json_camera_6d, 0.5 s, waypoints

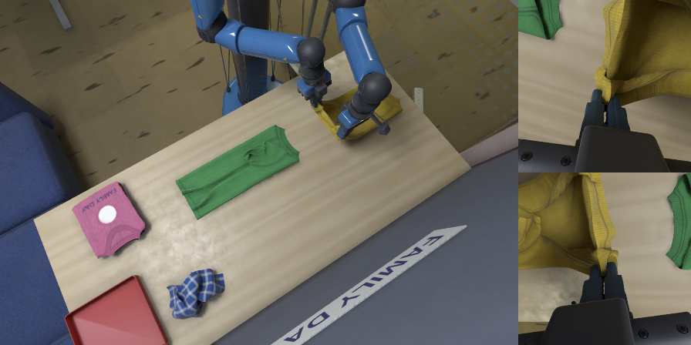R 191 -238 962, 24 36 90, -82 57 -1, 7. L 273 -128 930, -9 38 92, 83 -48 28, 8. Base. Camera 993, 0 -29 -96
{"right": {"position": [0.191, -0.238, 0.962], "rotation": [0.514, 0.740, -0.434, -0.824, 0.567, -0.010], "gripper": 0.007}, "left": {"position": [0.273, -0.128, 0.930], "rotation": [-0.549, -0.788, 0.278, 0.831, -0.480, 0.280], "gripper": 0.008}, "base": [0.000, 0.000, 0.000]}

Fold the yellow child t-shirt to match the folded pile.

{"right": {"position": [0.216, -0.269, 0.894], "rotation": [0.481, 0.738, -0.473, -0.802, 0.588, 0.103], "gripper": 0.005}, "left": {"position": [0.300, -0.160, 0.861], "rotation": [-0.577, -0.751, 0.323, 0.802, -0.446, 0.397], "gripper": 0.006}, "base": [0.000, 0.000, 0.000]}
